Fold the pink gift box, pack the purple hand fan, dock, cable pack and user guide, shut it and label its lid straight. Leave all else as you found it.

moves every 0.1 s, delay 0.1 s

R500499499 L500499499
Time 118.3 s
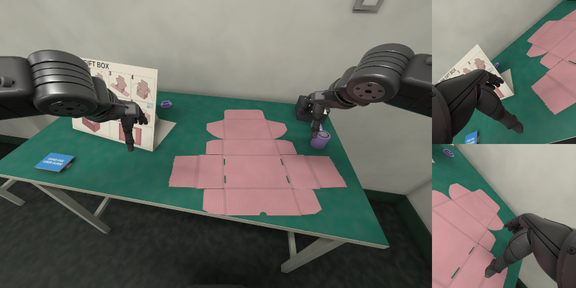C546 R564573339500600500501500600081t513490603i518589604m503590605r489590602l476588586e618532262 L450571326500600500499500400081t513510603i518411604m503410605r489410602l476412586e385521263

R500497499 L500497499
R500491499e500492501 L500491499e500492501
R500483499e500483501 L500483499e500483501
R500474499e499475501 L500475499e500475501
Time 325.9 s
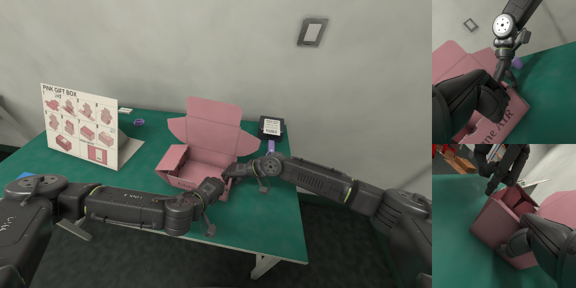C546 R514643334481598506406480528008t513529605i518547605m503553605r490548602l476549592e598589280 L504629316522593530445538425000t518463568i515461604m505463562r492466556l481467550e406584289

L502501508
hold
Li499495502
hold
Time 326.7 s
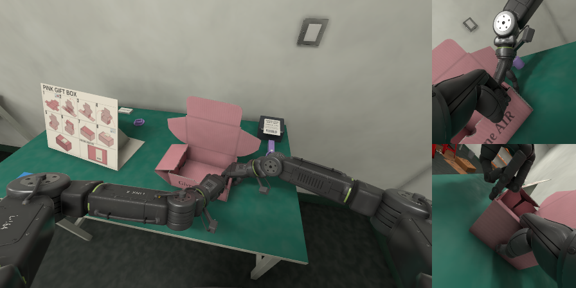C546 R514643334480598506406479528008t513529605i518547605m503553605r490548602l476549592e598589280 L504629318522593530445538425000t518463568i515461604m505463562r492466556l481467550e407584290

Rt501520493i499491497m500497499
hold
L500500501
Rt502520492 L499498497i499495502
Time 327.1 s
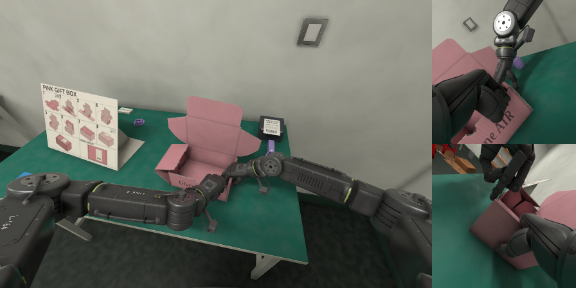C546 R514643334480598506406479528006t513530605i518546605m503551604r490548602l476549592e598589280 L504629318522593530445538425000t518463568i515460604m505463562r492466556l481467550e407584290

Ri499491496 L498494493
L501487493
L506480498e505489509
L513482510
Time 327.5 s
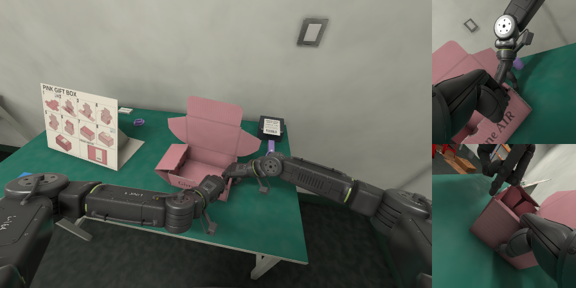C546 R514643334481598506406480528006t513530605i517547605m503550604r490548602l476549592e599589280 L504626316522593531445538425000t518463568i514458605m505463562r492466556l481467550e407583290

L517489520i500499500
L515499522i500502500
L509506517
L503511510
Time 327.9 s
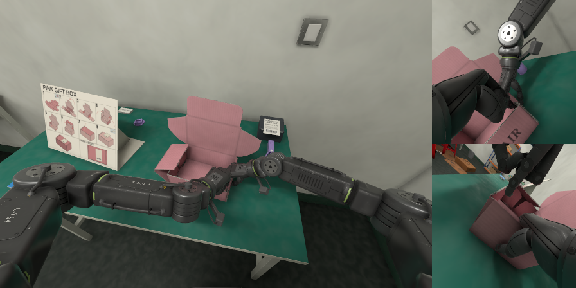C546 R514643334481598506406480528006t513530605i517547605m503550604r490548602l476549592e598589280 L509622321522593530445537425000t518463568i514459605m505463562r492466556l481467550e412581294

L500513505
L499513502
L499512501i500499500
L499513501
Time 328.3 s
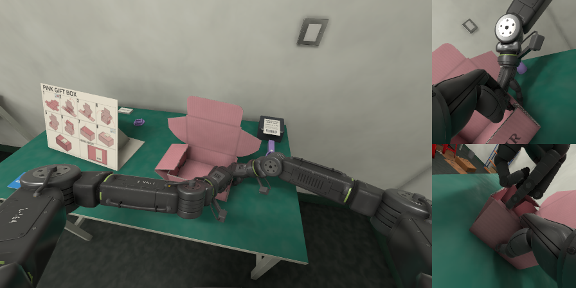C546 R514643334481598506406480528006t513530605i517547605m503550604r490548602l476549592e598589280 L510625323522592531445538426000t518463568i514459605m505463562r492466556l481467550e412583294

Li500501500
hold
Li500503499
hold
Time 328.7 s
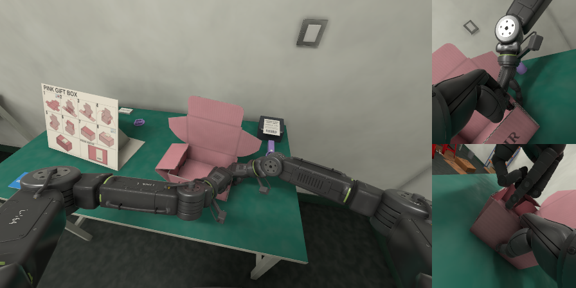C546 R514643335480598506406479528006t513530604i517547605m503550604r490548602l476549592e598589281 L510625323523592532445539426000t518463568i514458605m505463562r492466556l481467550e412583294

Li501503499
hold
Li500502500
L499511503i500503499
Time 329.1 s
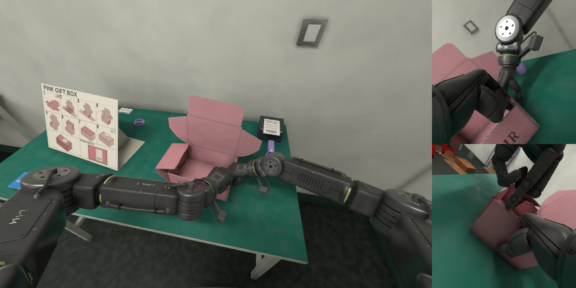C546 R514643335480598506406479528006t513530604i517547605m503550604r490548602l476549592e598589280 L510625323523592532445539426000t518463568i514458605m505463562r492466556l481467550e412583294

L499506503i501504498
L498498504498500501500
L493487505497499501500i501504499e495485504
L485477506495498502500i500503499e488475504
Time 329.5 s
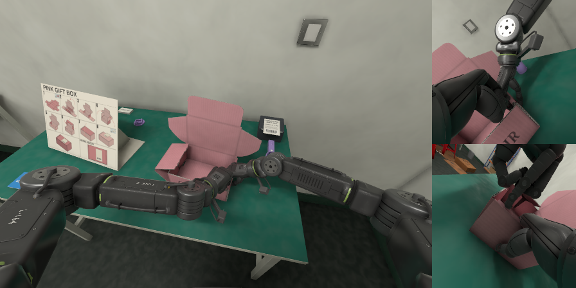C546 R514643334480598506406479528006t513530605i517547605m503550604r490548602l476549592e598589280 L510625323522593530445538425000t518463568i515461604m505463562r492466556l481467550e411582294

L476476510490496503500e483467503
L469483515486495505500i500499500
L466491520483493505500i500498501
L467497524481493506500
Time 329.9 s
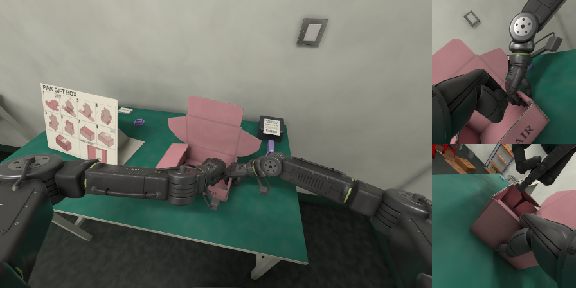C546 R514643334481598506406480528006t513530605i517547605m503550604r490548602l476549592e598589280 L501618326517597520448526419000t518463568i515463604m505463562r492466556l481467550e405571294

L473503529479492505500
L480509533478493504500
L489519532480493502500
L495527528483495502500
